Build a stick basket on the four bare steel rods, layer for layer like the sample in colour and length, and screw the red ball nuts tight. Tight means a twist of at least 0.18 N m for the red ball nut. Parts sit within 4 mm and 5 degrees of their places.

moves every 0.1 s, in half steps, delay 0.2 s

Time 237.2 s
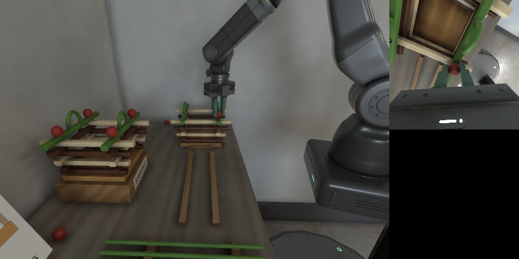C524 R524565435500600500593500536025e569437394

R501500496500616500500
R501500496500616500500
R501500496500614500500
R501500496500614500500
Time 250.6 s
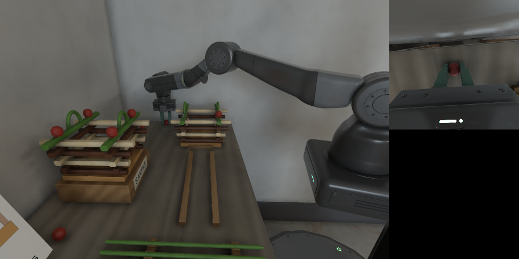C524 R463597495500599514600500495025e527510427

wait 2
R501480496
R503458492500494500500
R507424484500470500500
R516398479500444500500
R536388473500420500500
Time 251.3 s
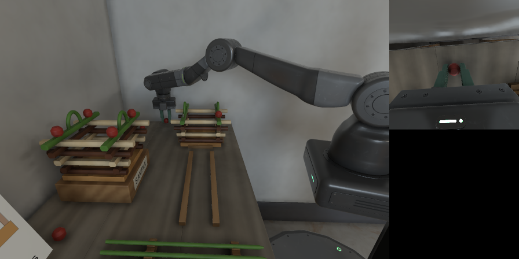C524 R463593495500599514600500497025e527506426

R555396471500404500500
R571410469500398500500
R581424468500396497500
R585436467500396497500
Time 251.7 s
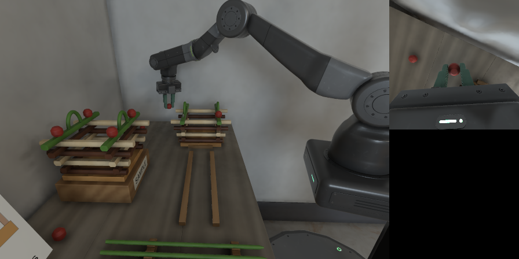C524 R470570490492599512585501553025e537479422

R591444467499396499500
R598454465499396499500
R604462465500396500500
R611470464500396500500
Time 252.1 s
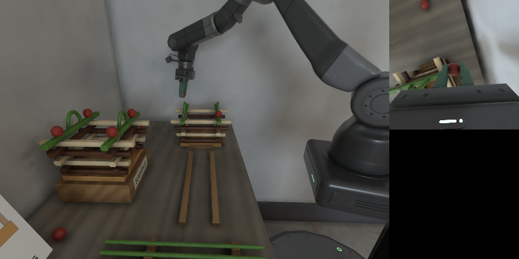C524 R489556482486599503521500598025e553458418

R616480461500398497500
R609500463500412497500
R592520468499432499500
R557532478499462499500
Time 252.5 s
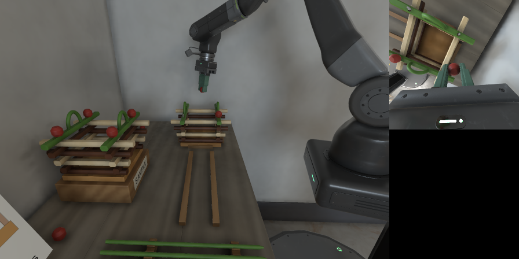C524 R513549474488599493445499584025e568445413

R523532489
R506520494
hold
hold
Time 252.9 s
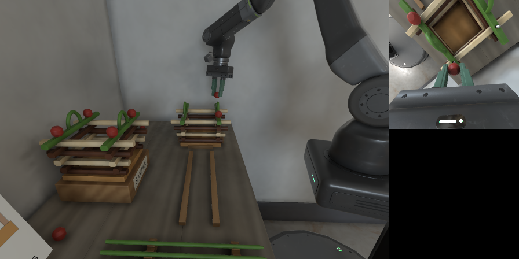C524 R526555470491599489422500562025e572442413

hold
R500510497
R499522499
R501526499
R501524499
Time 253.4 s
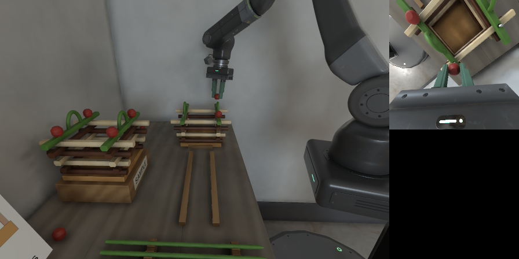C524 R526557469491599489422500562025e571443413

R501516499
R501512499
R501510499
R501508499
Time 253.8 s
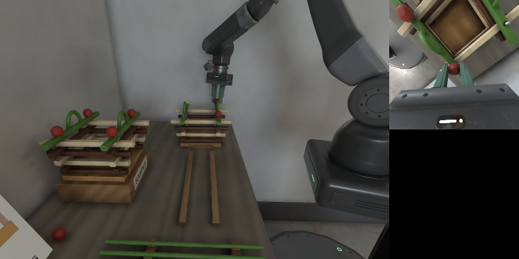C524 R526562470491599489422500562025e569445415

hold
hold
R503500497513500490500
R504500499523506480500
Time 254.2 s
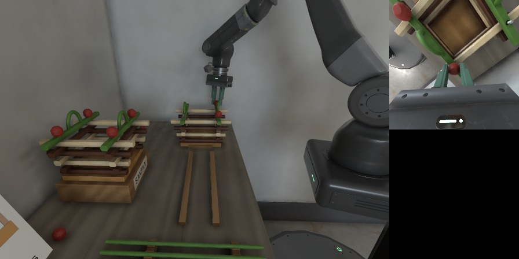C524 R526564470491599489422500562025e569446416

R503500497516538485500
R503500497504574496500
R503500497500598500500
R503500497500608500500
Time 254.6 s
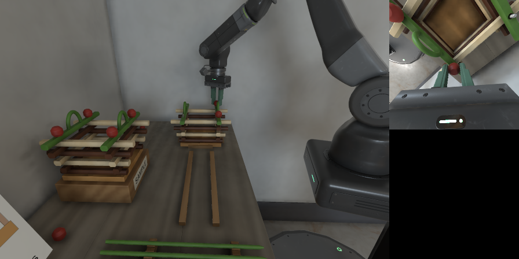C524 R526564470500600500430500572025e567445413

R503500497500612500500
R503500497500612500500
R501500496500612500500
R501500496500612500500
